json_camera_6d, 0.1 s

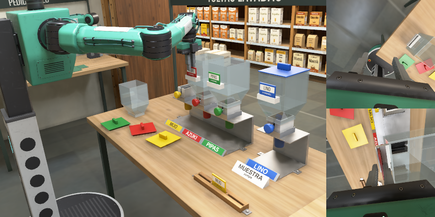R 128 -191 1443, 11 92 38, 84 -30 46, 13. L -409 -337 1931, 8 93 37, 86 12 -49, 60. Base. Camera 710, -8 -93 -36
{"right": {"position": [0.128, -0.191, 1.443], "rotation": [-0.537, -0.266, 0.800, 0.836, -0.295, 0.463], "gripper": 0.013}, "left": {"position": [-0.409, -0.337, 1.931], "rotation": [0.501, -0.354, 0.790, 0.862, 0.123, -0.492], "gripper": 0.060}, "base": [0.000, 0.000, 0.000]}

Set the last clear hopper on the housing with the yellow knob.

{"right": {"position": [0.123, -0.217, 1.434], "rotation": [-0.559, -0.259, 0.787, 0.821, -0.301, 0.484], "gripper": 0.013}, "left": {"position": [-0.409, -0.337, 1.931], "rotation": [0.501, -0.355, 0.789, 0.862, 0.122, -0.492], "gripper": 0.060}, "base": [0.000, 0.000, 0.000]}
